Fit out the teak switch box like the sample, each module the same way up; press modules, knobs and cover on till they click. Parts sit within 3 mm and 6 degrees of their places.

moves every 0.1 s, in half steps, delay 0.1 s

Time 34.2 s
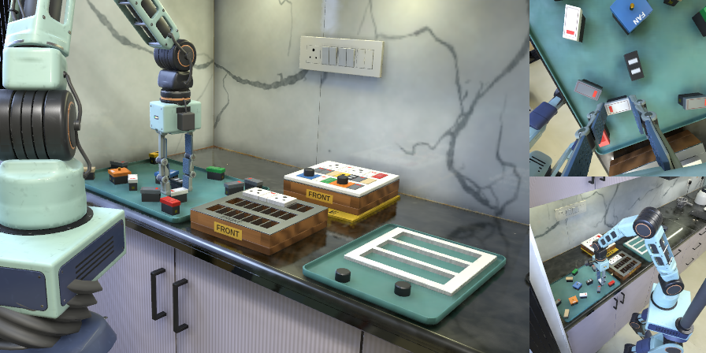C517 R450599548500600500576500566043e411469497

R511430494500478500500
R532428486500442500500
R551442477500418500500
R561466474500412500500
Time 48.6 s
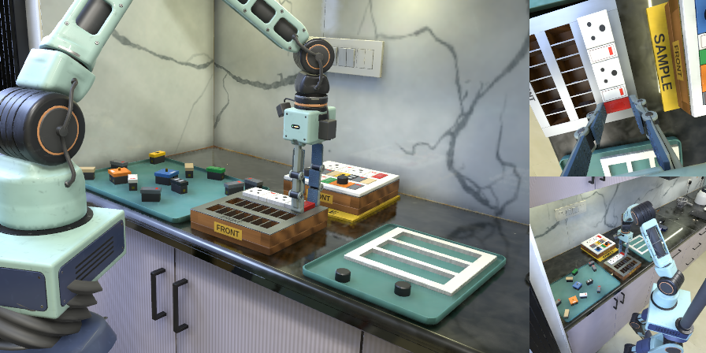C517 R519595516500600500561500579049e446478499

hold
R500484500500498500500
R497454504500494500500
R478438519500484500500
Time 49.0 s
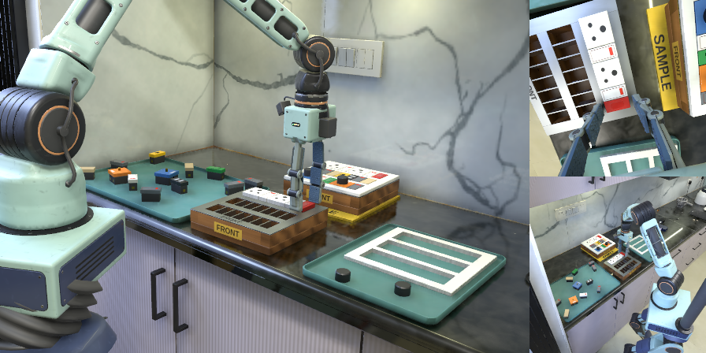C517 R519593516500600500560500580056e446478499

R453440540500470500500
R429458562500458500500
R417476575500450500500
R412492580498444500500
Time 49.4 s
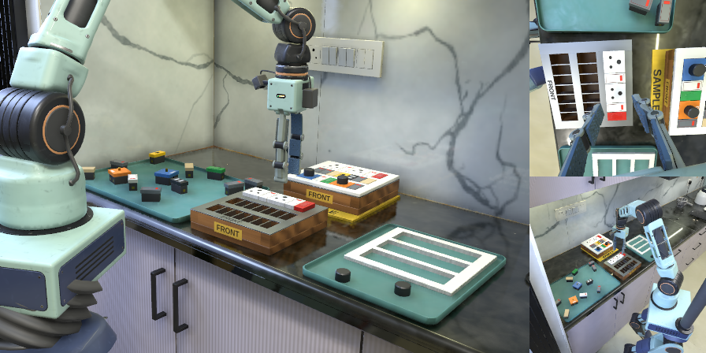C517 R508581526501600500538500592056e437471494

R410498582498440500500
R408500583500438502500
R410500582500434502500
R410500582500432502500
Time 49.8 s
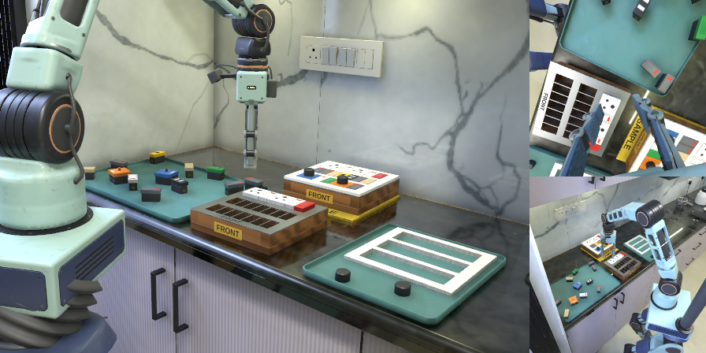C517 R488581544500600500493500600056e429469494

R410500580500434502500
R410500580502434500500
R408500583502434500500
R408502583500438502500
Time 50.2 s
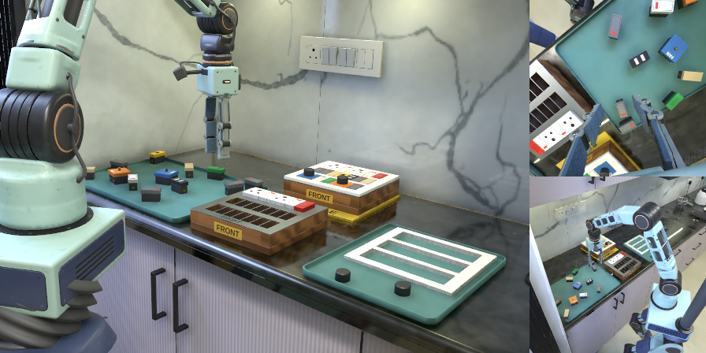C517 R468581562501600500445500584056e424470497

R410502582500442502500
R415500578500448502500
R421500571500456500500
R432500563502464500500
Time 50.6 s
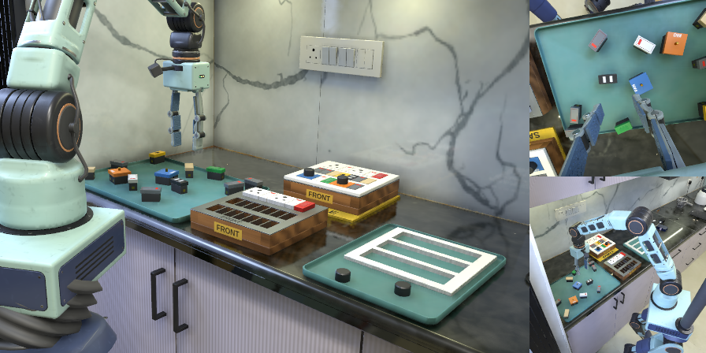C517 R449581579500600499416501554056e421474504

R441500554502472502500
R458500536502482502500
R482502514
hold
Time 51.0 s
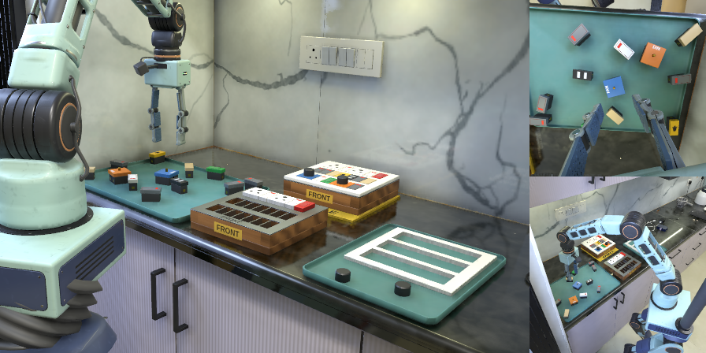C517 R438581589500600500407500538056e418478510

hold
R502500500
hold
hold
R502500500
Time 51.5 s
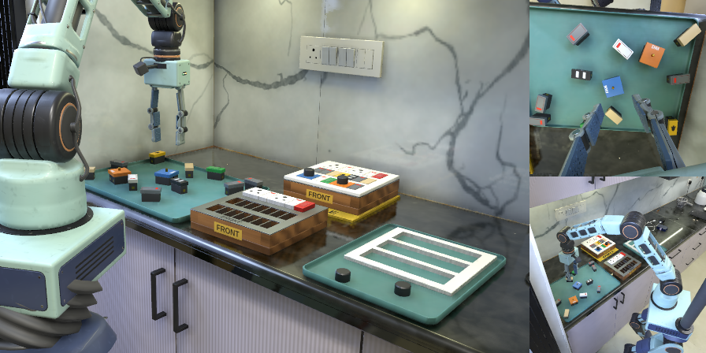C517 R438581589500600500407500538056e418478510

hold
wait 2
R498522484
R496546472
R497556476
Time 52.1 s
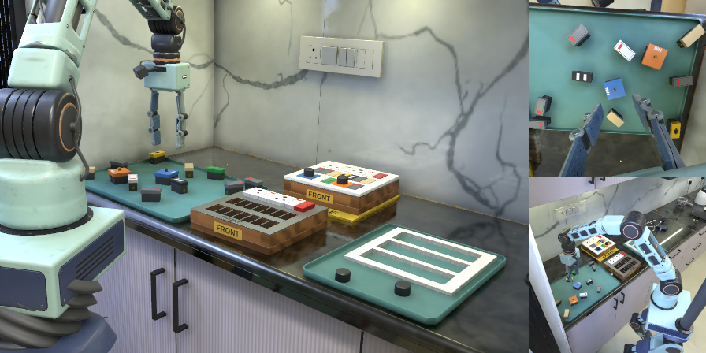C517 R438584587500600500407500538056e418477510

R498554486498500500500
R501548492
R500540498
R500528500
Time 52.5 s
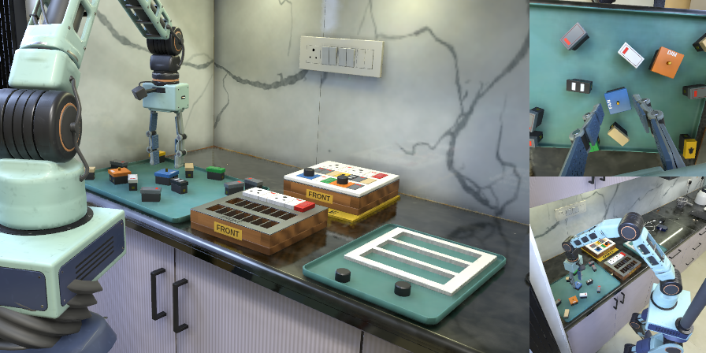C517 R438595584500600499407500538056e418479512

R500520500
hold
R500502500
hold
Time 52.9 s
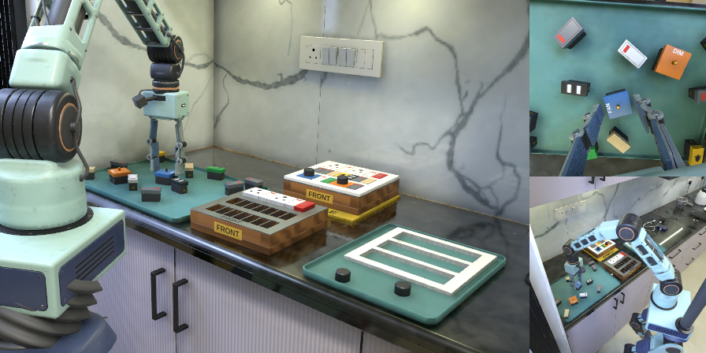C517 R438599584500600499407500538056e419481513

R500500500
R500500500500500500480
hold
hold
hold
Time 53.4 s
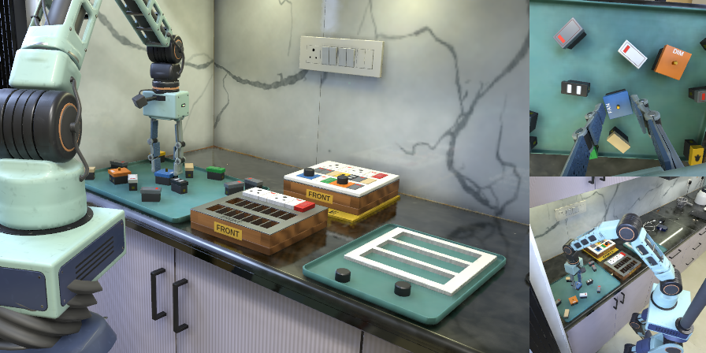C517 R438599584500600499407500538044e419481513

hold
hold
R500494500
R500468500500500500490
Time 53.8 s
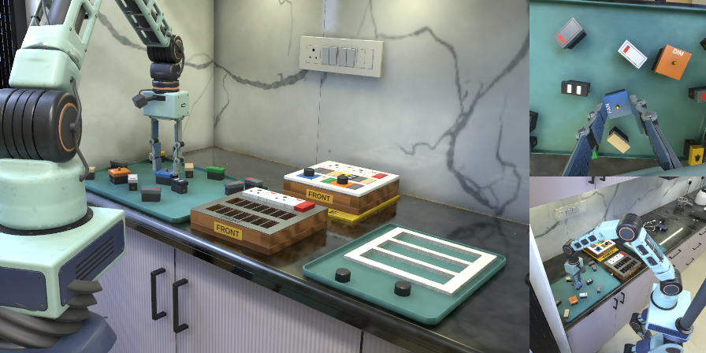C517 R438599584500600499407500538043e419481513

R503438496500498500500
R514424472500484500500
R531428444500468500500
R545452415500456500500
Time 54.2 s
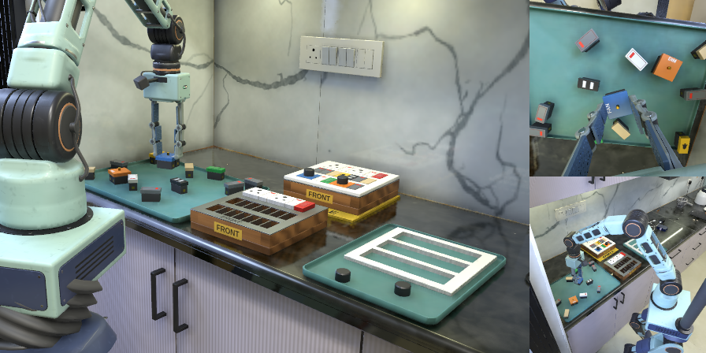C517 R440586580500600500405500530043e419476507

R557474396500448500500
R560492389498442500500
R558498392498438500500
R559502394498436498500
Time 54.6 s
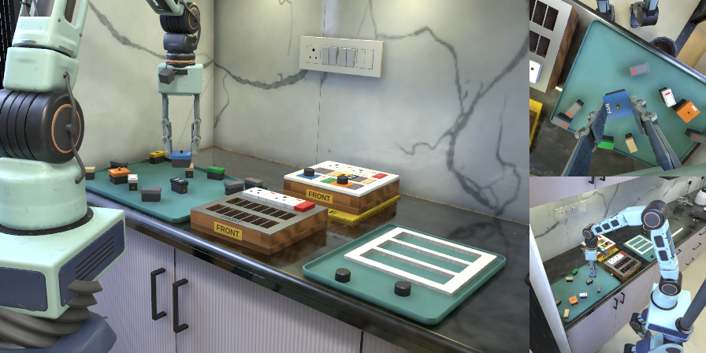C517 R452581558500600501401500490043e423466490

R560500391498436498500
R560500389498438500500
R558500392498442500500
R556500400498448500500
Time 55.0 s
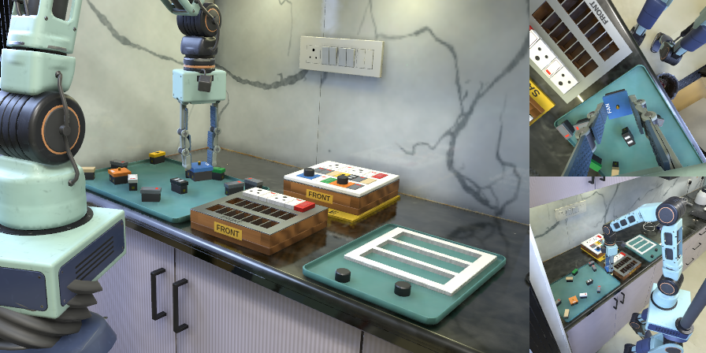C517 R465581534500600501416500446043e424462475

R550500407498456498500
R542500420500466498500
R534500437500476500500
R522500465498486500500
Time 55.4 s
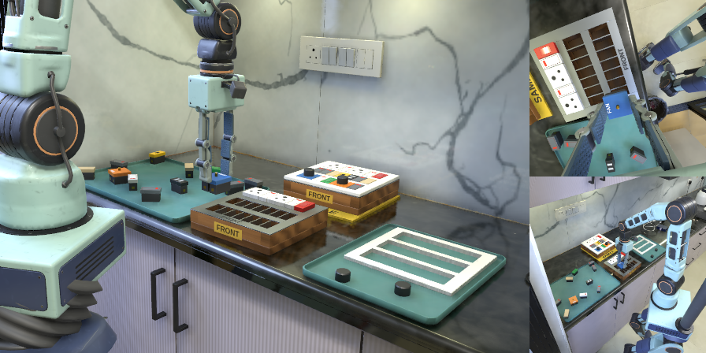C517 R475581515500600501436501424043e423460466

hold
hold
hold
hold
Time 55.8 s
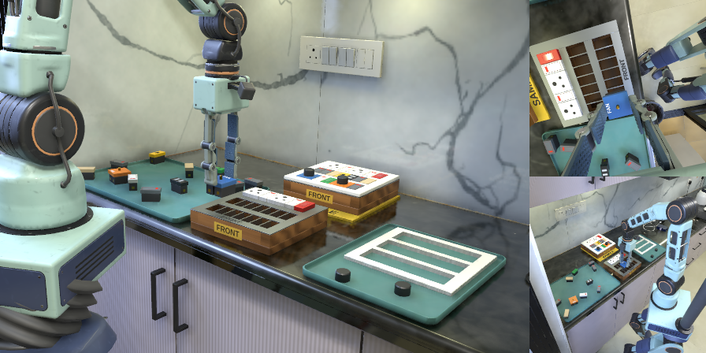C517 R477581512500600500439500421043e423460465

hold
R498510500
R498520502
R500524502498500498500
R500522502
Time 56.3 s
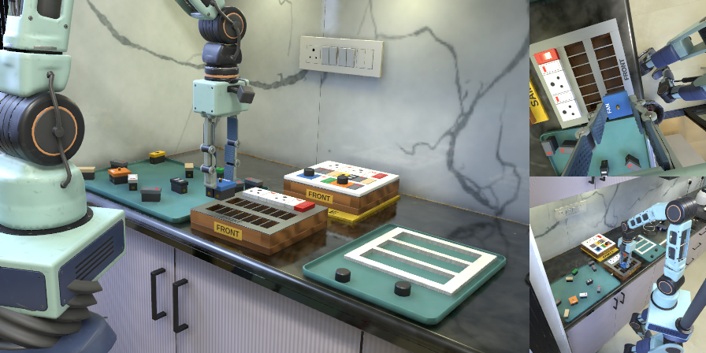C517 R477583512500600500439500421043e424460466

R500520500
R500520500
R500518500
R498516500
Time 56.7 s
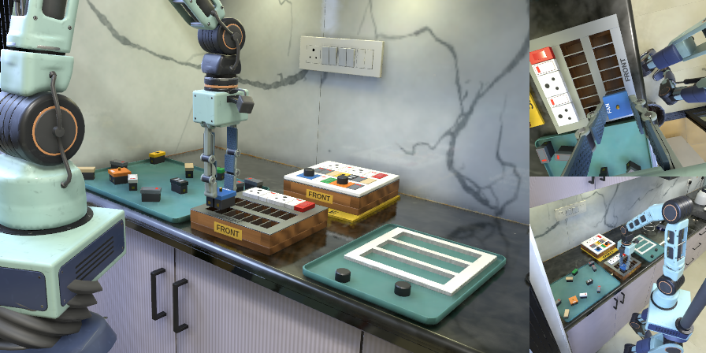C517 R477588513500600499439499421043e426461469

R500514500
R500514500
R500510500
hold
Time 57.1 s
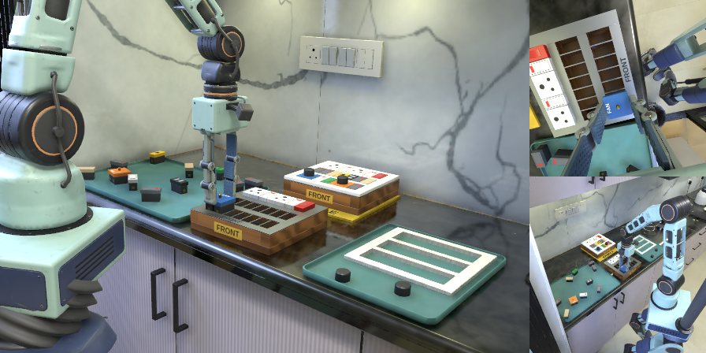C517 R476591513500600499439499421043e427461471

hold
R502516500
R502528500
R502532500500500500500
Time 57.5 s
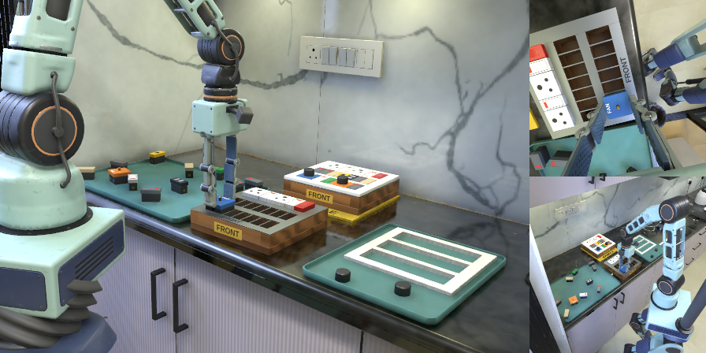C517 R476593513500600499439500421043e428461472

R502534500
R502532500
R502534500
R502528500
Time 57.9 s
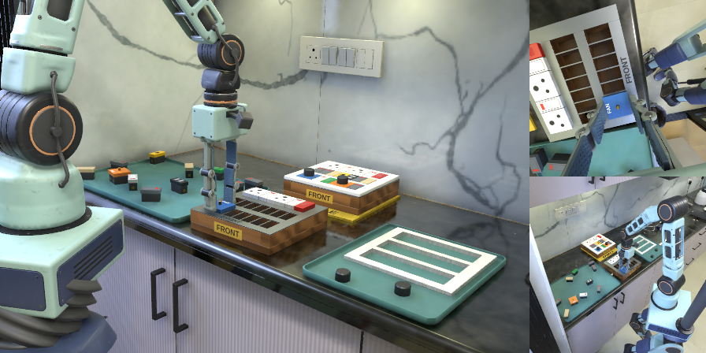C517 R476594513500600499439500421043e429462473

R502520500
R502510500
R502504500
R502502500
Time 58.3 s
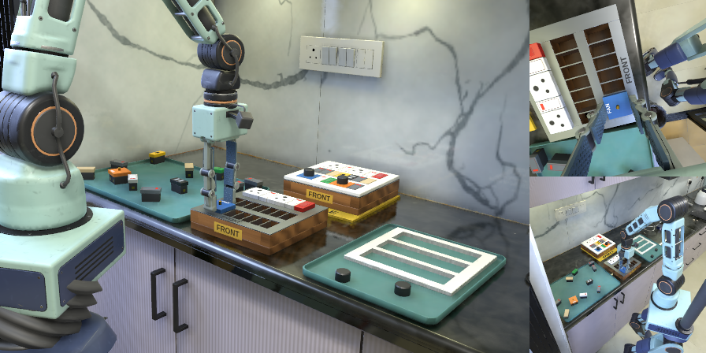C517 R476594513500600499439500421043e429462473

hold
hold
R502502500500500500510
R502502500500500500509
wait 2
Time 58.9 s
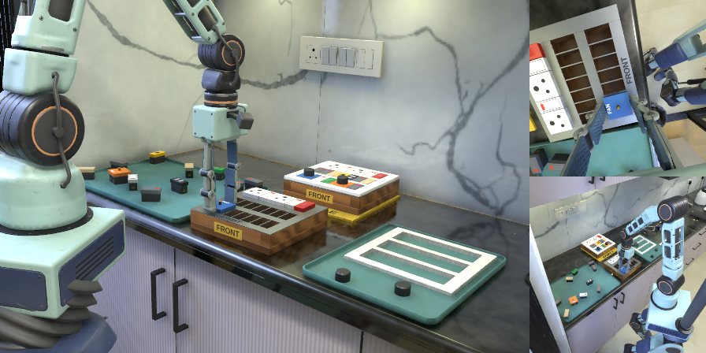C517 R477594513500600499439500421052e429462473

R496482503500506500500
R493452505500514500500
R477438525500532500500
R453444555500558500500
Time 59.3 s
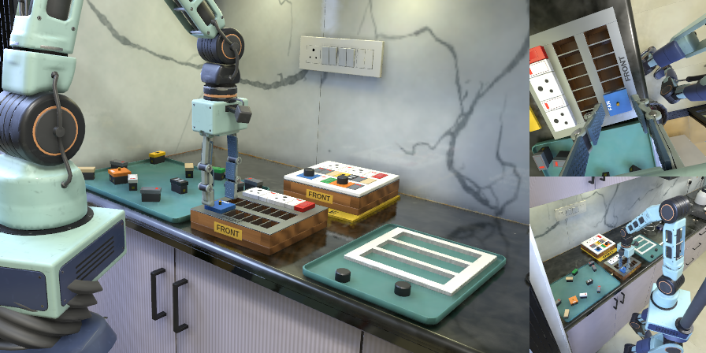C517 R476590513500600499435500424052e426461470

R433464575498578500500
R426482582500588500500
R426494582500592502500
R430500580500594502500
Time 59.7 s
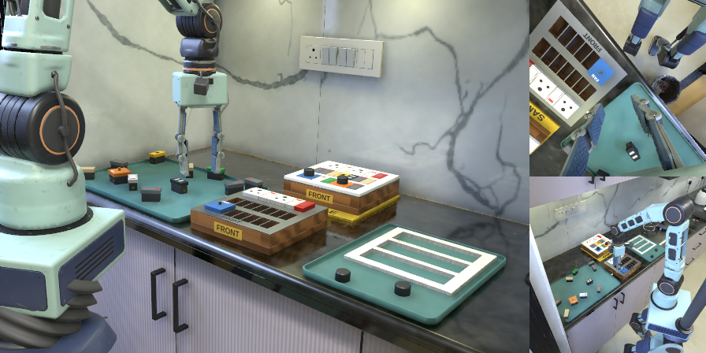C517 R463581527501600499406500467052e421460469

R433502577502594502500
R432500580502596500500
R433500577502594500500
R432502580502594500500
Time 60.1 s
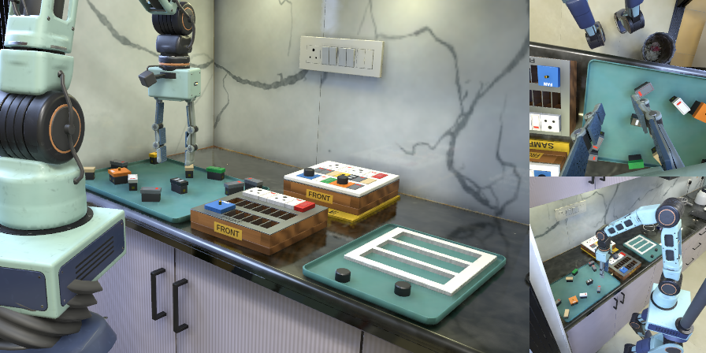C517 R448581545500600499407501537052e420462478

R430500580502590502500e475516554
R430500582502584502500
R433500577502572500500
R444502566502556500500
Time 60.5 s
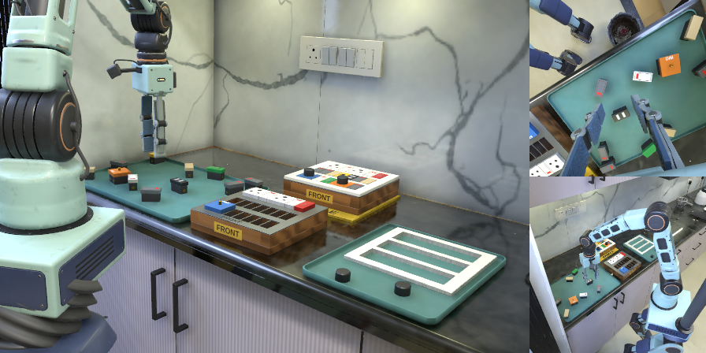C517 R433581563500600499450501587052e415465489

R460500546502536500500
R482500518502516502500
R499500504502504502500
R502500500
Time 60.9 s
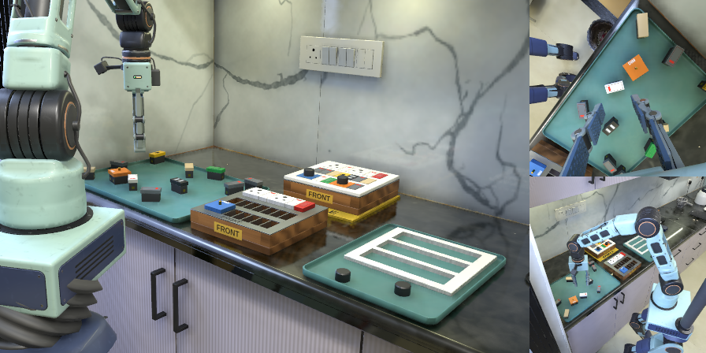C517 R424581573500600500477500597052e411469496

hold
R492512497
R481534490
R474552489
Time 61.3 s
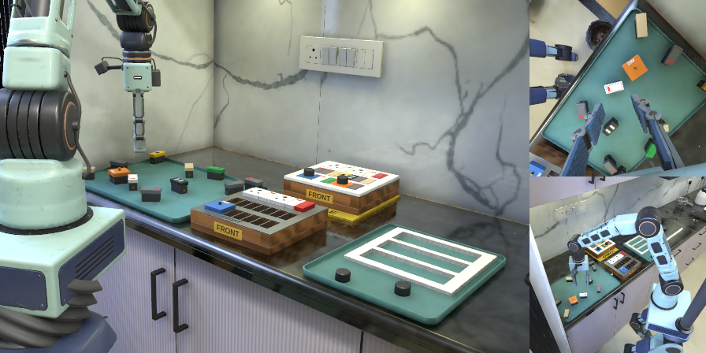C517 R424582572500600500477500597052e411469496

R481558492
R489552495
R496544499
R500534498
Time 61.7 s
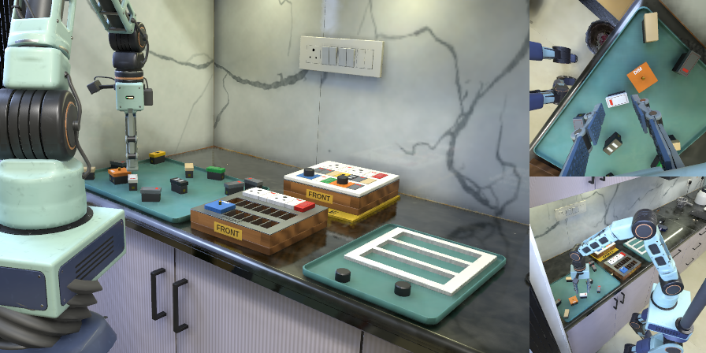C517 R420593571500600500477500597052e410471500

R502524500
R500514500
hold
hold
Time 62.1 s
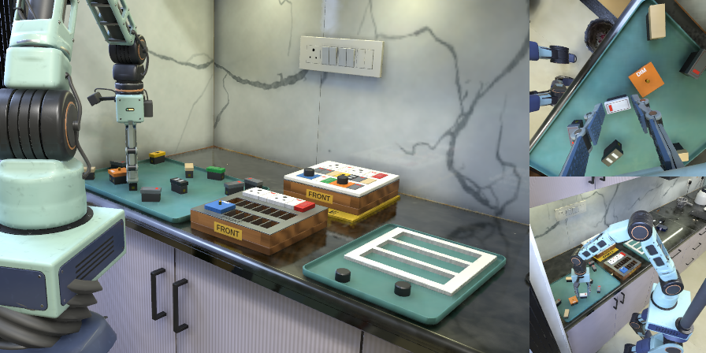C517 R420599571500600500477500597052e410473503

R500500500
hold
hold
R500500500498500500484
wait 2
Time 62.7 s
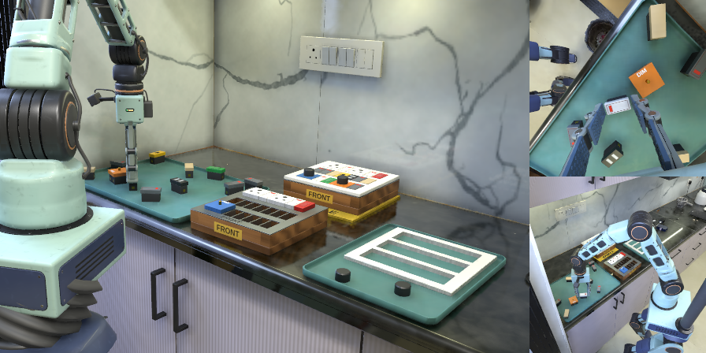C517 R420599571500600499477501597046e410473503

hold
hold
hold
R500494500502500500490
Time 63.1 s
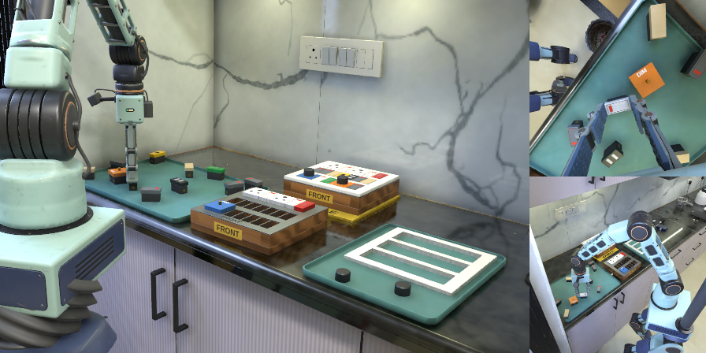C517 R420599571500600499477501597043e410473504

R500468500
R506438497500496500500
R528424484498476500500
R558430468498452498500
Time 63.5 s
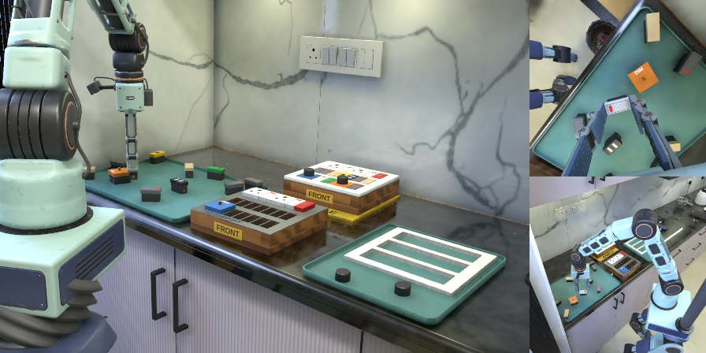C517 R421590570500600500473500596043e410470499

R585450453500434500500
R600474445500422500500
R605492438498414500500
R598500435498412498500
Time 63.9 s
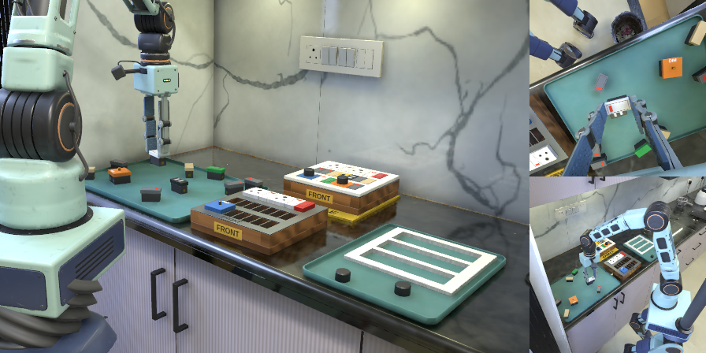C517 R439581560500600501429499571043e417465488

R594500429500408498500
R585500424500408498500
R580500419498408498500
R574500416498410498500
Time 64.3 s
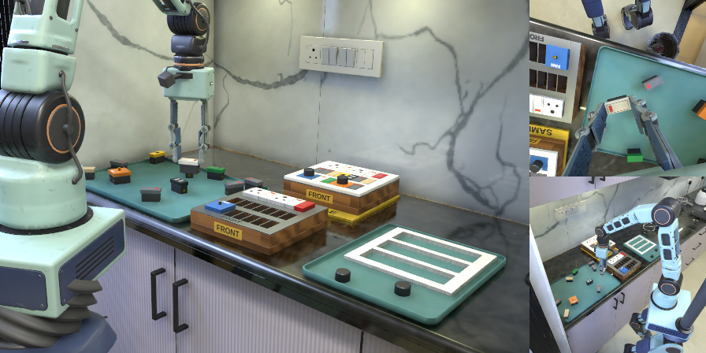C517 R459581543500600500401500510043e423463480

R573500408500410498500
R570500402500412500500
R560500405498422500500
R553500410498434498500
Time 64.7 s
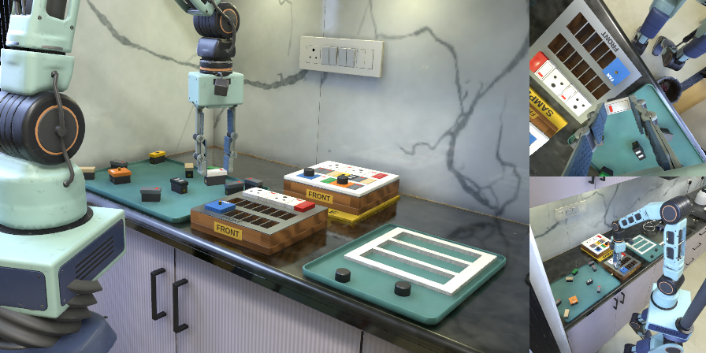C517 R475581523499600501415500447043e425461471

R542500422498448498500
R534500437498462498500
R520502465498480498500
R507500489
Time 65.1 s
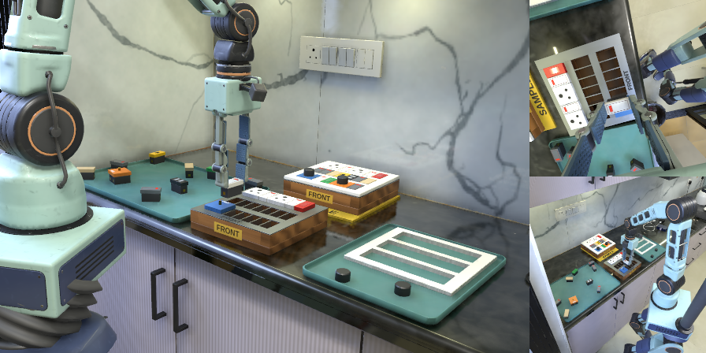C517 R483581508500600500438500422043e425460466

hold
R500500502500500500500
hold
R500500500
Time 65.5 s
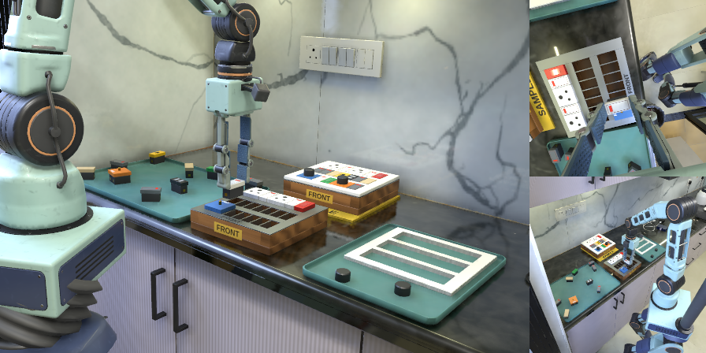C517 R483581507500600500439500421043e425460465

hold
hold
hold
R498500500
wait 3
R500510500
R502522500
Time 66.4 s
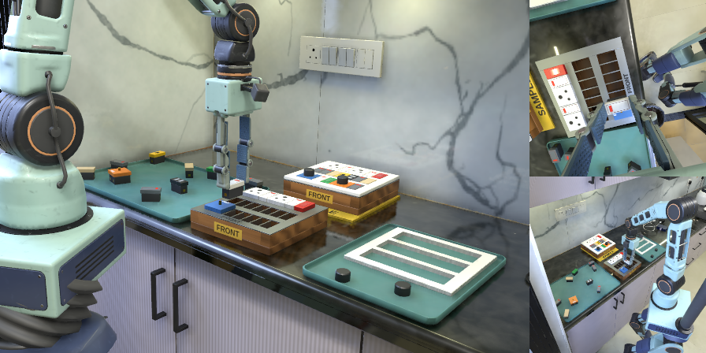C517 R483581507500600500439500421043e425460465

R502526500498500500500
R500524500
R498522500
R500520500
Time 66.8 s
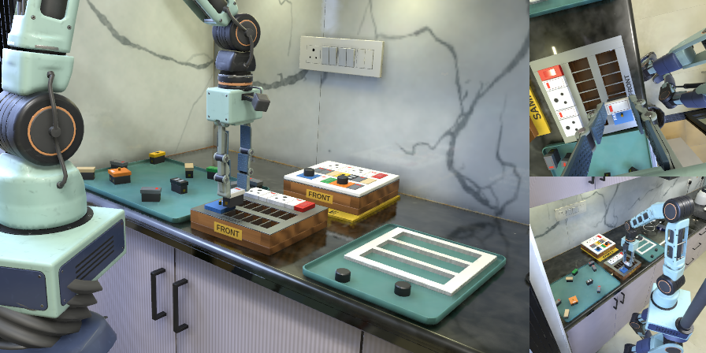C517 R483586507500600499439499421043e427460468

R500518500
R500516500
R500516500
R500516500
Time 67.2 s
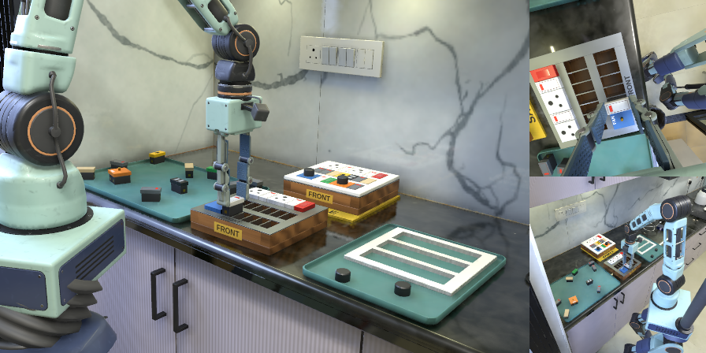C517 R483590507500600499439499421043e429461470

R500510500
hold
hold
hold
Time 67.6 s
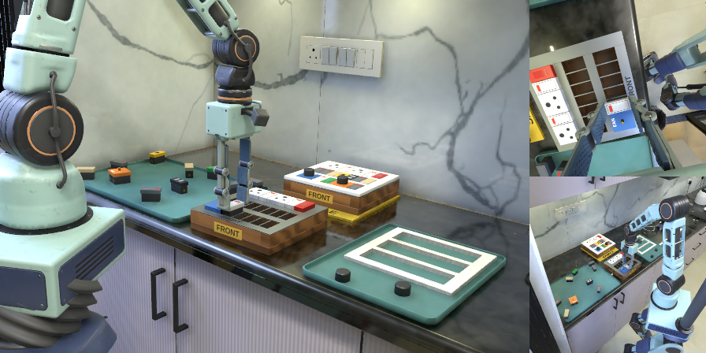C517 R483592507500600499439499421043e430462471

R500512500
R500524500
R500530500
R500536500
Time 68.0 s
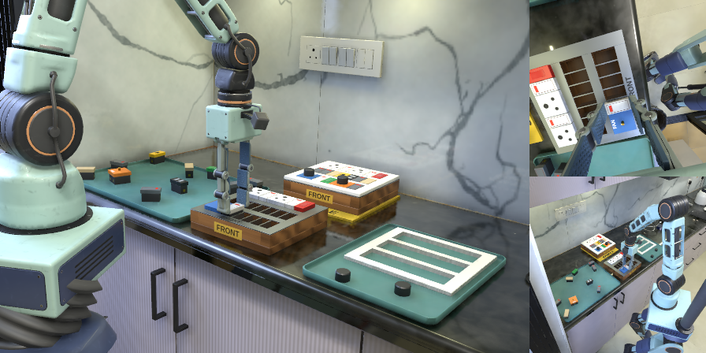C517 R483594507500600499439500421043e431462472

R500532500
R500534500
R500528500
R500520500
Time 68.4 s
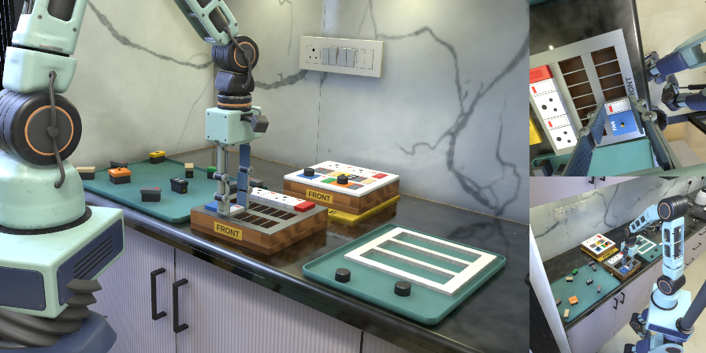C517 R483594507500600500439500421043e432462473

R500512500
R500504500
hold
hold
